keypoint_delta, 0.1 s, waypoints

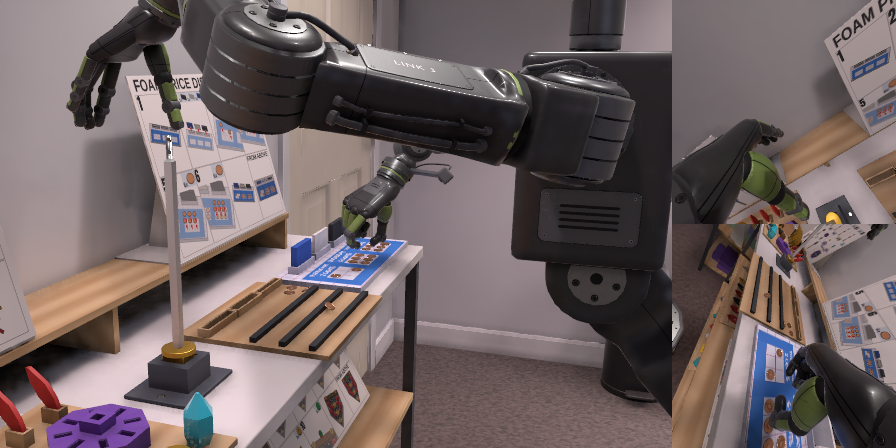R 54 347 1306, -17 98 12, -70 -3 -71, 18, tips 17 24 107, 17 70 107, 6 43 74, -10 40 66, -21 39 59. L -252 70 891, 0 100 0, 95 0 -31, 96, tips 15 12 123, 21 -106 124, 4 -106 125, -13 -107 122, -28 -104 102. Base. Camera 395, 0 22 97, 100 -1 0

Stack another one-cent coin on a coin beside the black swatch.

R491502448487496510487496499t499500499i500500501m500500500r500500500l500500499 L500500500500500500500500500 B500500500
